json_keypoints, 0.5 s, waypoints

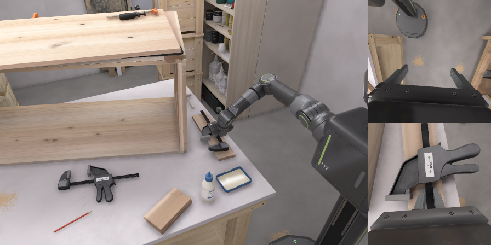R 301 -627 955, -4 -41 -91, -100 9 0, 19. L 310 319 1285, 0 0 -100, 0 100 0, 110. Camera 928 413 1998, -30 -73 -62, -92 39 -2
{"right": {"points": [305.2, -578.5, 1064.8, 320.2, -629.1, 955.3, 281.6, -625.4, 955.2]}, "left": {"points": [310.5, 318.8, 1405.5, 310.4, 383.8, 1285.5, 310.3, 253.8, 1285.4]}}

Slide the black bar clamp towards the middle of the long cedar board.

{"right": {"points": [305.4, -568.5, 1060.8, 330.7, -619.2, 951.4, 275.1, -615.5, 951.1]}, "left": {"points": [309.7, 320.0, 1404.9, 309.7, 385.0, 1284.9, 309.7, 255.0, 1285.0]}}
